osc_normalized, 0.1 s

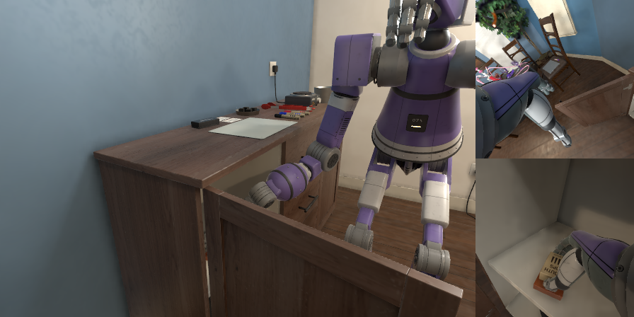R 476 -471 471, 39 0 -92, 24 -96 10, 56, tips 15 13 125, 21 85 125, 4 84 125, -13 84 122. L 519 -45 1062, 0 0 -100, -100 0 0, 96, tips 15 12 123, 21 -106 124, 4 -106 125, -13 -107 122. Camera 1053 -4 1033, -79 -52 -33, -55 84 -3

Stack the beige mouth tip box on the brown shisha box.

[-0.001, 0.000, 0.005, 0.000, 0.000, 0.000, 0.13, 0.001, -0.056, 0.011, 0.004, 0.031, 0.006, -0.001, 0.020, 0.004, 0.000, 0.000, 0.000, 0.000, 0.000, 0.000, 0.000, 0.000, 0.000, -1.00, 0.000, 0.000, 0.000, 0.000, 0.000, 0.000, 0.000, 0.000, 0.000, 0.000, 0.000, 0.000]
